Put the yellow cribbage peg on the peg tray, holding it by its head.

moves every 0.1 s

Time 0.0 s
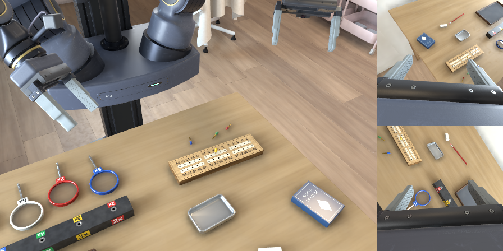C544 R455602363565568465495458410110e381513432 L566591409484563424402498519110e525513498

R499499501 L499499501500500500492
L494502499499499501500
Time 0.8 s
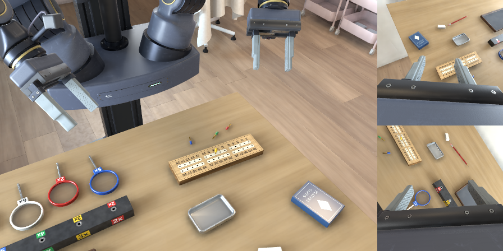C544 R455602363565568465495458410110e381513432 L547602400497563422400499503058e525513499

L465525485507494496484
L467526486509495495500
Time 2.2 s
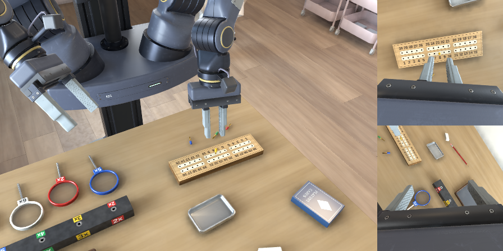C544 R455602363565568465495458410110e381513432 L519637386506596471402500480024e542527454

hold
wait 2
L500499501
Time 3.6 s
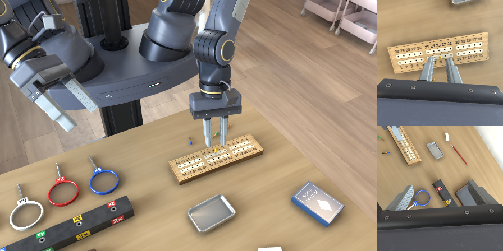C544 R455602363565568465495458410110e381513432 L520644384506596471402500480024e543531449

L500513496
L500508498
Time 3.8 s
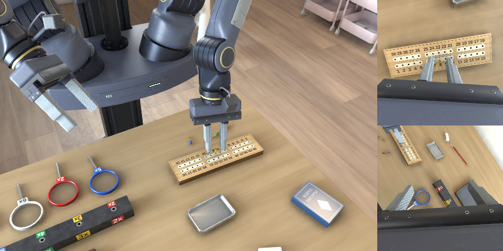C544 R455602363565568465495458410110e381513432 L520647383506596471402500480024e543532446

L500503500
hold
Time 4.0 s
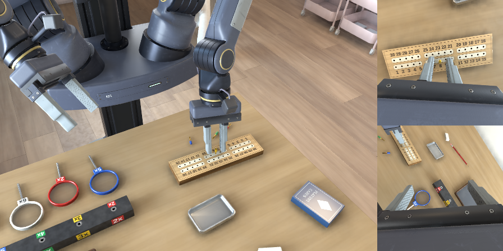C544 R455602363565568465495458410110e381513432 L520647383506596471402500480024e543533445

hold
L500500501500499500476
hold
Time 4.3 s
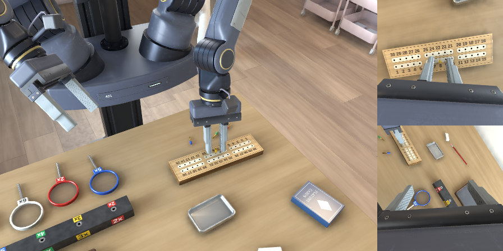C544 R455602363565568465495458410110e381513432 L520648383506596471402500479024e542533445

hold
hold
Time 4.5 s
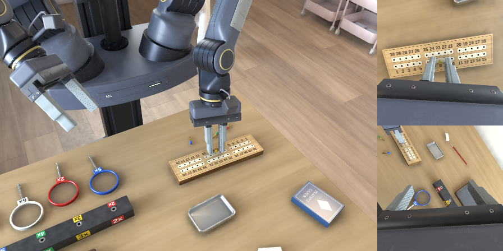C544 R455602363565568465495458410110e381513432 L520648383506596471402500479011e542533445

hold
hold
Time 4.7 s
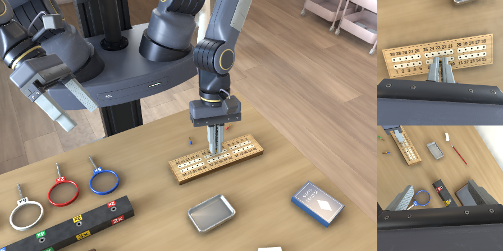C544 R455602363565568465495458410110e381513432 L520648383506596471402500479005e542533445

L500498501
L500496501
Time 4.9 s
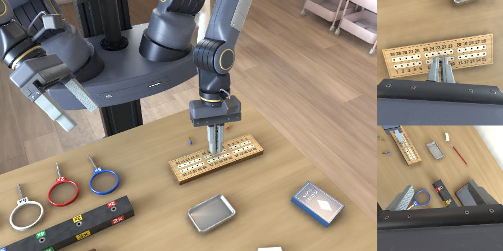C544 R455602363565568465495458410110e381513432 L520647383506596471402500479005e542533445

L500493501
L500489500
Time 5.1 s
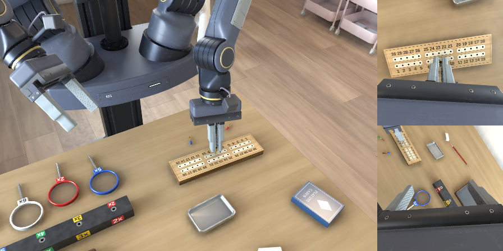C544 R455602363565568465495458410110e381513432 L520646383506596471402500479005e542532446

L500486500
L500485501
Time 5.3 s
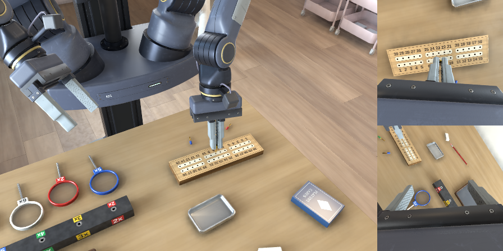C544 R455602363565568465495458410110e381513432 L521643383506596471402500479005e543531448

L499486501
L499491501
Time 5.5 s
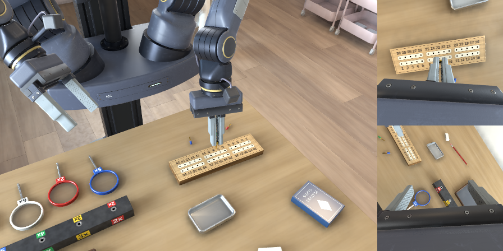C544 R455602363565568465495458410110e381513432 L520641383506596471402500479005e543530450

hold
hold
hold
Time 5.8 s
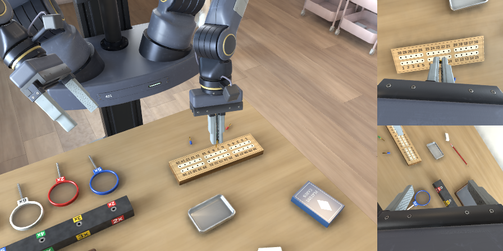C544 R455602363565568465495458410110e381513432 L520639383506596471402500479005e543530450

hold
L499497492498501499500
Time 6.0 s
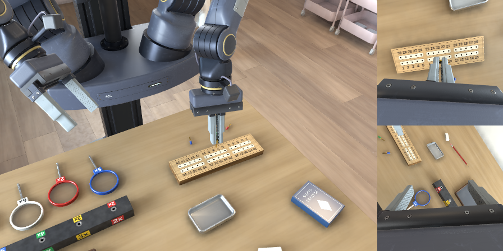C544 R455602363565568465495458410110e381513432 L520639382506596471402500479005e543530450

L498494481497502499500
L497493472496502499500
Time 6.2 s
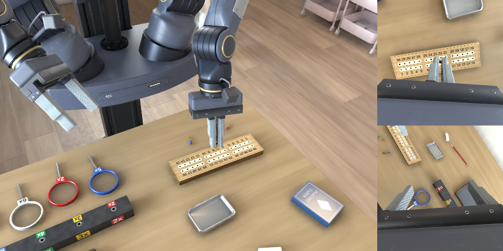C544 R455602363565568465495458410110e381513432 L520638377506595469402500481005e542530449

L497494467495502499500
L496496459493503499500
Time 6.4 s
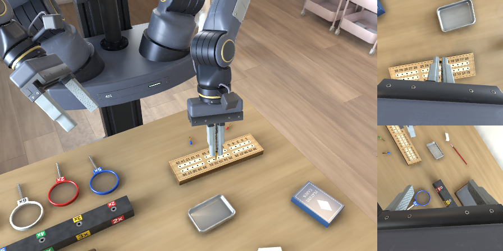C544 R455602363565568465495458410110e381513432 L519637369506593465402500483005e542532445

L495498454492503499500
L495503453493503499500
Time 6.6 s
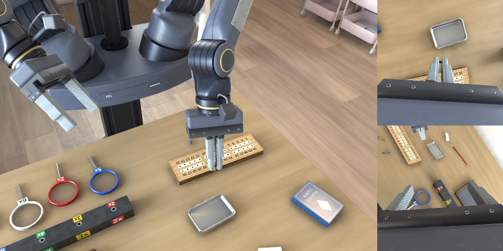C544 R455602363565568465495458410110e381513432 L518637358506591460401500485005e541535440

L495507456493503499500
L496513463494502499500
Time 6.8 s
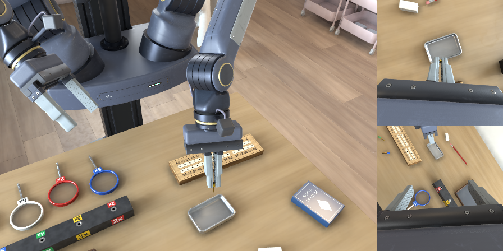C544 R455602363565568465495458410110e381513433 L517639349506589456401500487005e540540434

L497516472496501499500
L498517483498501500500
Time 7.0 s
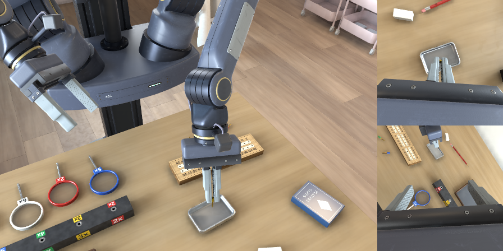C544 R455602363565568465495458410110e381513433 L516643343506589454401500488005e538544429

L499516492
L500512497
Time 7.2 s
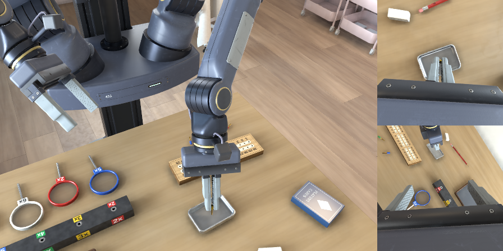C544 R455602363565568465495458410110e381513433 L516647342505588453401500488005e538547427

L500506500
L500502501
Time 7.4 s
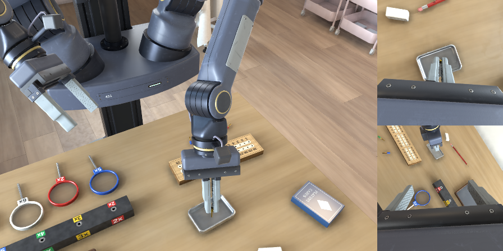C544 R455602363565568465495458410110e381513433 L516648342505588453401500488005e538548426

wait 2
L500499501500500500513
hold
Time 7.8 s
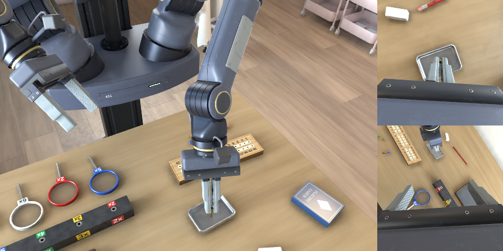C544 R455602363565568465495458410110e381513433 L516648342505588453401500488005e538548426

hold
hold
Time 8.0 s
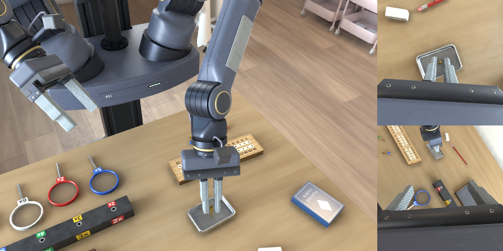C544 R455602363565568465495458410110e381513433 L516648342505588453401500488018e538548426

L500498501
L500492502
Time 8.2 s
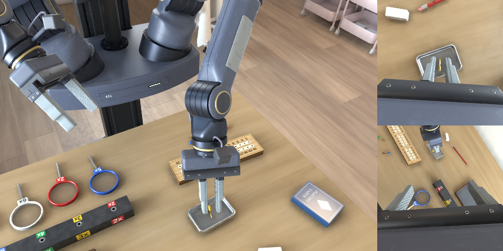C544 R455602363565568465495458410110e381513433 L516648342505588453401500488018e538548426

L500483503500500500518
L500472507
